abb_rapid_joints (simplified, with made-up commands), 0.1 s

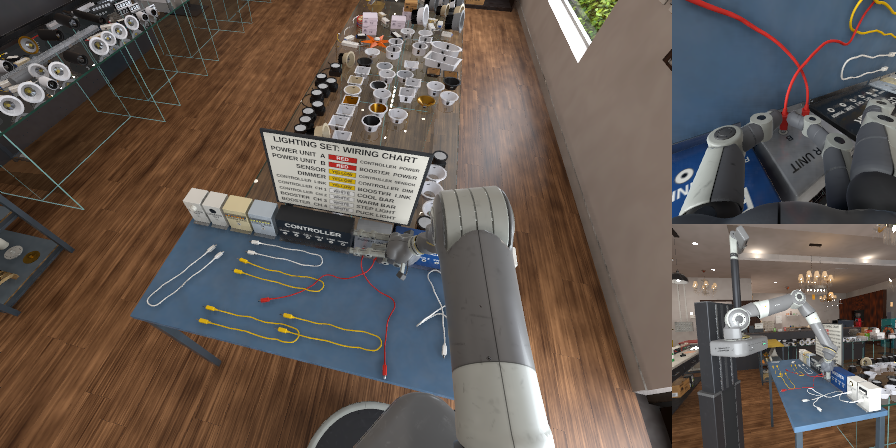R joints -49 67 -14 89 -83 -54 44, 444 504 52, -23 53 -82, -47 67 57, 5, tips 0 -15 175, 30 113 167, 0 14 177, -30 124 158. Torso joints 930. Base. Head 48 54. Camera -12 211 969, 39 44 -81, 75 -67 0
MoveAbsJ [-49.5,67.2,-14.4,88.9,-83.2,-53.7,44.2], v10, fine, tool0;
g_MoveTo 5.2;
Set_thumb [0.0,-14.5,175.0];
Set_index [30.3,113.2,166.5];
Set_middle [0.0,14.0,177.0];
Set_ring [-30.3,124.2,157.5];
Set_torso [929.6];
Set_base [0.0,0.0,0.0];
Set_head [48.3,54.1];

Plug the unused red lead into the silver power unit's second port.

MoveAbsJ [-49.4,67.7,-14.6,87.8,-83.4,-53.6,44.7], v50, fine, tool0;
g_MoveTo 0.0;
Set_thumb [0.0,6.5,164.7];
Set_index [30.3,118.5,161.9];
Set_middle [0.0,-18.0,159.4];
Set_ring [-30.3,127.0,154.7];
Set_base [0.1,0.0,0.0];
